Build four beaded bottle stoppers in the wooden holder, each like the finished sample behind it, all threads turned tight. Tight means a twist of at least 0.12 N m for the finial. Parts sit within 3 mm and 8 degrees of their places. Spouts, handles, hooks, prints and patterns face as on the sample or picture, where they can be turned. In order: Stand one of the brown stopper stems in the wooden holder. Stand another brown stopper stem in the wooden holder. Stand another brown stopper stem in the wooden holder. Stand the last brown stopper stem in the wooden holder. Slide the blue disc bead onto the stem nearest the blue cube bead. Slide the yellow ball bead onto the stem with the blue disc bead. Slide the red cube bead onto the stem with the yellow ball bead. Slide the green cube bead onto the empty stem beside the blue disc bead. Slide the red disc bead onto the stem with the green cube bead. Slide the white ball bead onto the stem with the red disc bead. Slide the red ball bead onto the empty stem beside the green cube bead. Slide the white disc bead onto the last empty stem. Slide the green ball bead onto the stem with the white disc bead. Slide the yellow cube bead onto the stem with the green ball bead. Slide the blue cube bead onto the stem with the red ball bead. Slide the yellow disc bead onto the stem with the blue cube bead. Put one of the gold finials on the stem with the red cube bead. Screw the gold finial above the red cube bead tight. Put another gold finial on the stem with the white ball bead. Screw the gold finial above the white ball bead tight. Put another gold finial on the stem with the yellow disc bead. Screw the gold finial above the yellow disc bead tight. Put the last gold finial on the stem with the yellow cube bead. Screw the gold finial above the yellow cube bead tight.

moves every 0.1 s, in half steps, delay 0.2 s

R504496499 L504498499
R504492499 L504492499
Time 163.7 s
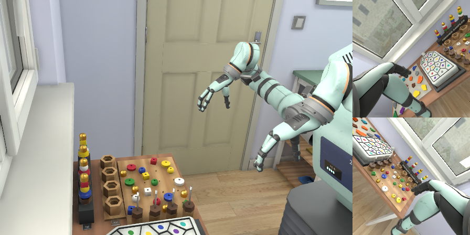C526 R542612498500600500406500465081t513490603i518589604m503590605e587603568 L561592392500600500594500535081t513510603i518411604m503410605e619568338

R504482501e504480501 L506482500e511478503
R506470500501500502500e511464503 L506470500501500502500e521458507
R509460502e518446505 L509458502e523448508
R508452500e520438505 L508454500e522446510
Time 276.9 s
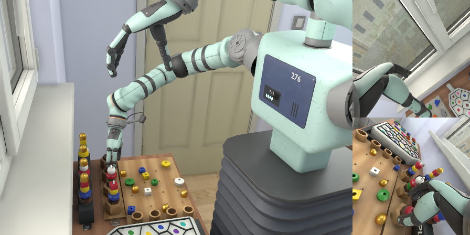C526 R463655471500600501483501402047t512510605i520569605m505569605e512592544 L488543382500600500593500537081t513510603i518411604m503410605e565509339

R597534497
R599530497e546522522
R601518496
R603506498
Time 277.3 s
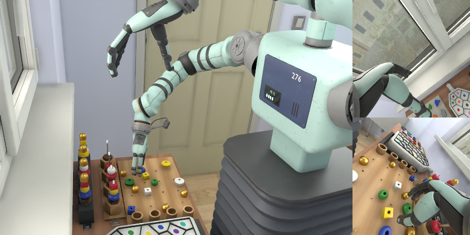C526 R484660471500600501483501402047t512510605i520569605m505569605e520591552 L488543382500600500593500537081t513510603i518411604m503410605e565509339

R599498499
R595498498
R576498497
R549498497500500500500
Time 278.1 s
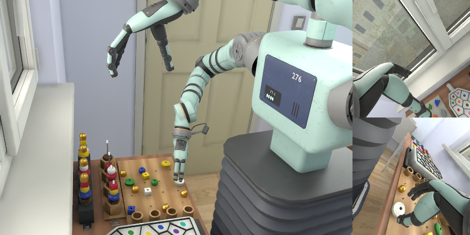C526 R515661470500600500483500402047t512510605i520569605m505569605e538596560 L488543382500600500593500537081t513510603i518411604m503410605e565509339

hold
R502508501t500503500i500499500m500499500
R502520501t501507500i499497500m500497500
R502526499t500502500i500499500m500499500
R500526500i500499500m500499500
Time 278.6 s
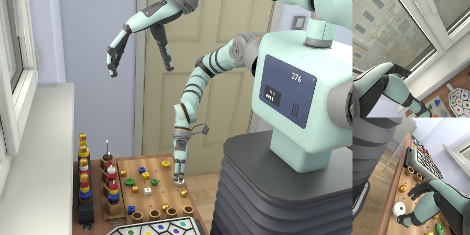C526 R516663471500600501483501402045t513511605i520569605m505568605e539598559 L488543382500600500593500537081t513510603i518411604m503410605e565509339

R502520499t500498500
R502514499
Rt500499500
hold
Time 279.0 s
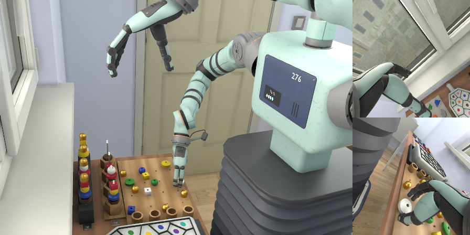C526 R516669470500600500483500402042t513512605i520567605m505567605e540600558 L488543382500600500593500537081t513510603i518411604m503410605e565509339

hold
Rt500505500i500495500m500495500
hold
Rt500505500i500495500m500495500
Rt500505500i500494500m500495500
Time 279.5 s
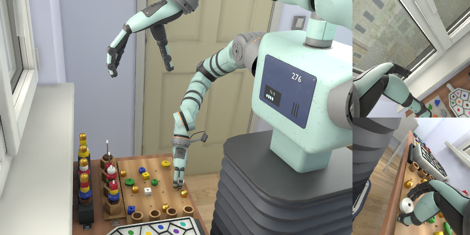C526 R515669471500600500483500402039t513514605i520565606m505565605e540600558 L488543382500600500593500537081t513510603i518411604m503410605e565509339

Rt500504500i500495500m500495500
Rt500501500i500499500m500499500
Rt500505499i499498499m500499499
Rt501509498i499496499m500497499
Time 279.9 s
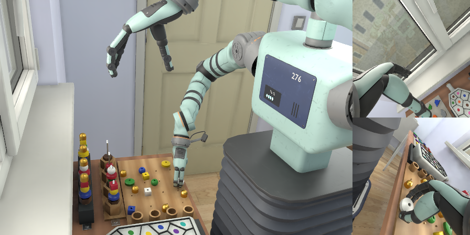C526 R515669471500600500483500402030t513518605i520560606m505560605e540600558 L488543382500600500593500537081t513510603i518411604m503410605e565509339

Rt501511498i499495499m500496499
Rm500496499
R494490502500502500500t501510498i500493499m500494499
R481476505500504500500
R463456510500506500500e482472509
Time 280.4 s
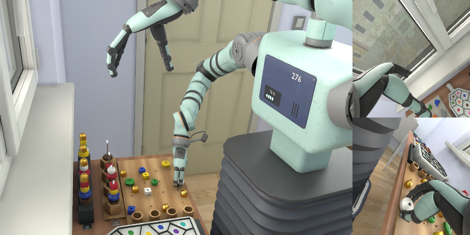C526 R515669471500600500483500402027t513520604i520560605m505559605e540600558 L488543382500600500593500537081t513510603i518411604m503410605e565509339

R444436516500512500500
R433426519500514500500
R431422520500514500500
R427424521500514500500
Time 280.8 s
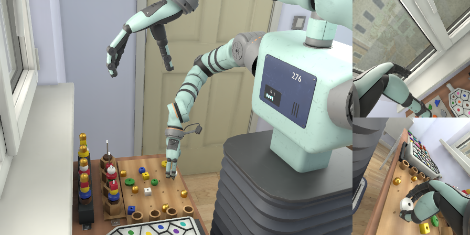C526 R505659474500600500476501403027t513519604i521559606m505558605e533590561 L488543382500600500593500537081t513510603i518411604m503410605e565509339

R423430522500516500500
R417444523501518502500
R410462528501518502500
R406478529500518500500
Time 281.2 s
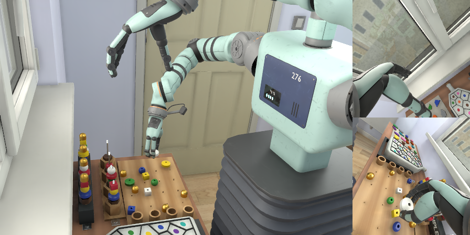C526 R490645478501600501466501406027t513519604i521559606m505558605e527579562 L488543382500600500593500537081t513510603i518411604m503410605e565509339

R402490528500520500500
R404498527501520502500
R412498527501518502500
R431498522501514502500
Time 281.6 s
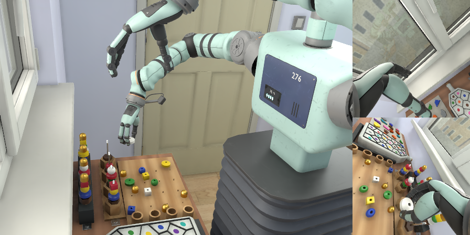C526 R466640485501600500451501413027t513519604i521559606m505558605e520577558 L488543382500600500593500537081t513510603i518411604m503410605e565509339

R458498512501510502500
R481498505501506502500
R494498502
Rm500496498
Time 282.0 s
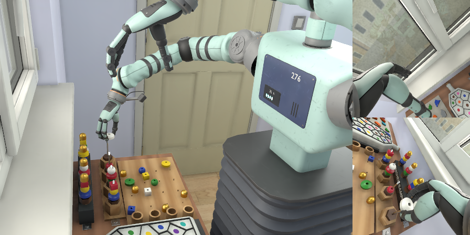C526 R453640489501600500443500418027t513519604i521559606m505558605e517579556 L488543382500600500593500537081t513510603i518411604m503410605e565509339

hold
R504496499
R502498499
R502504501t501511498m500495499
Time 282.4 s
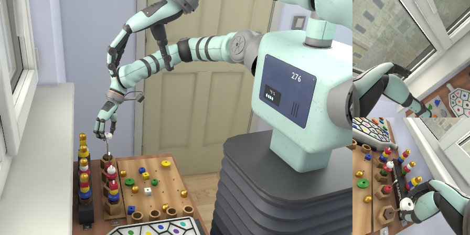C526 R452640489501600500443500418027t513519604i521559606m505558605e517579555 L488543382500600500593500537081t513510603i518411604m503410605e565509339

R502508501
R502512499
R501514498
R504516499
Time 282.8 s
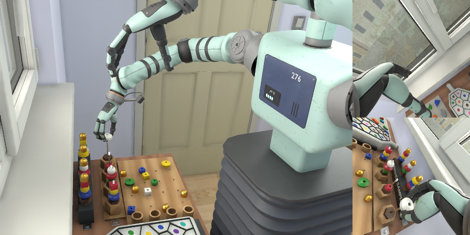C526 R451641489501600500443500418027t513519605i521559606m505558605e517580555 L488543382500600500593500537081t513510603i518411604m503410605e565509339

R504520499t501510498
R502528499t501509498m500496499
R502532499i499495499
R502532499
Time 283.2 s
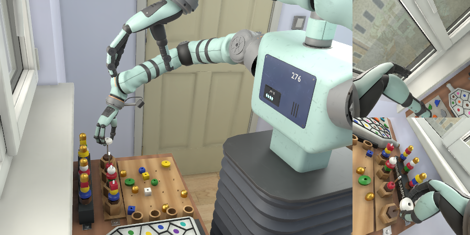C526 R452646489501600500443500418027t513519605i521559606m505558605e517583554 L488543382500600500593500537081t513510603i518411604m503410605e565509339

R502532499
R504532499
R504526499
R502514499
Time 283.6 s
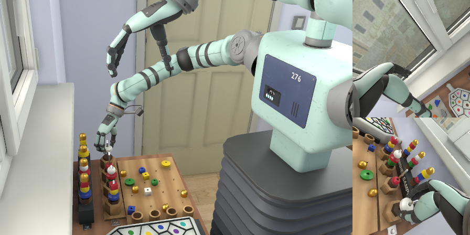C526 R451654489501600500443500418027t513519605i520559606m505559605e518588552 L488543382500600500593500537081t513510603i518411604m503410605e565509339

Rt501511498i499494499
hold
Rm500495498
hold
